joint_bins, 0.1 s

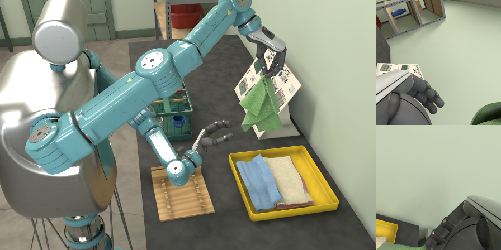R joints 118 -13 -80 24 60 -95 59, 624 -36 1328, 3 -2 -100, 89 -46 3, 0, tips 14 37 124, 21 49 125, 5 48 126. L joints 45 -6 -82 64 114 106 21, 532 20 1085, 91 -10 41, -11 -99 0, 46, tips 15 -16 125, 21 -77 125, 4 -77 125. Torso joints 389. Base. Camera 259 -943 1855, 11 79 -60, 99 -15 -1

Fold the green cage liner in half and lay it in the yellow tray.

128 128 128 128 128 128 128 0 128 128 128 128 128 128 128 128 128 128 128 128 128 128 128 128 121 128 128 128 128 128 128 128 128 128 128 128 128 128
